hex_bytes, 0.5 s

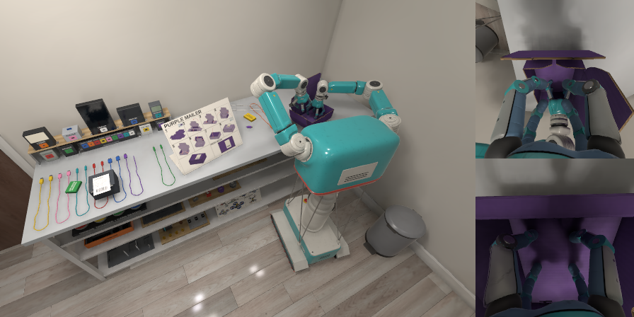R 548 958 1337, -1 100 0, -13 0 -99, 70, tips 0 -42 123, 37 0 123, 0 42 123, -41 0 123. L 409 809 1210, 32 91 25, -94 29 16, 36, tips 0 25 123, 25 0 123, 0 -25 123, -25 0 123. Base. Camera 973, 0 73 69, 100 0 0

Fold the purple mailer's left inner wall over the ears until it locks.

8008008008008008005F480080080082F8008048008008007F08007FEB8DB7D77A8C073B7FDB4C800800800800800800800800800800800800800800800
